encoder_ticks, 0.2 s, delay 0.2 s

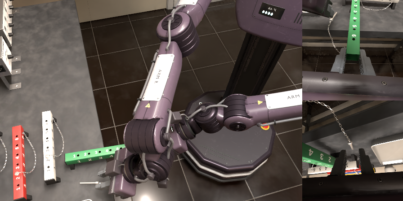R joints 79 5 -68 18 -70 -65 -21, 718 -300 895, 23 -65 -73, 94 33 0, 24. L joints 85 1 -115 75 -7 -17 -79, 580 -243 888, 49 -71 -50, -82 -57 0, 24. Torso joints 690. Camera 906 -80 1639, -53 -23 -82, -40 92 1
2952,2110,1277,2258,1250,1304,1807,24,3015,2059,744,2901,1973,1859,1151,24,690

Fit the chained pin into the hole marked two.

2951,2115,1277,2269,1237,1302,1821,24,3015,2060,744,2902,1975,1859,1150,0,690
